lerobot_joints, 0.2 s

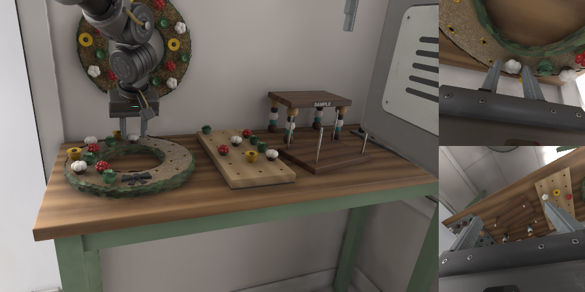R joints 144 -5 -131 104 -33 43 -159, 457 -15 334, 0 0 -100, 0 100 0, 110. L joints 88 49 -112 79 -49 -15 134, 647 464 53, 41 11 -91, -26 97 0, 36. Torso joints 743. Camera -120 323 328, 92 -10 -37, -8 -100 5
{"right_j1.pos": 144.3, "right_j2.pos": -4.7, "right_j3.pos": -131.2, "right_j4.pos": 103.8, "right_j5.pos": -32.7, "right_j6.pos": 43.1, "right_j7.pos": -159.3, "right_grip.pos": 100, "left_j1.pos": 88.0, "left_j2.pos": 49.0, "left_j3.pos": -112.3, "left_j4.pos": 78.9, "left_j5.pos": -48.8, "left_j6.pos": -14.8, "left_j7.pos": 134.1, "left_grip.pos": 33, "t1.pos": 742.6}

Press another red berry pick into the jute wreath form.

{"right_j1.pos": 144.3, "right_j2.pos": -4.7, "right_j3.pos": -131.2, "right_j4.pos": 103.9, "right_j5.pos": -32.7, "right_j6.pos": 42.9, "right_j7.pos": -159.3, "right_grip.pos": 100, "left_j1.pos": 89.7, "left_j2.pos": 49.4, "left_j3.pos": -112.7, "left_j4.pos": 80.1, "left_j5.pos": -50.0, "left_j6.pos": -14.5, "left_j7.pos": 134.8, "left_grip.pos": 38, "t1.pos": 743.2}
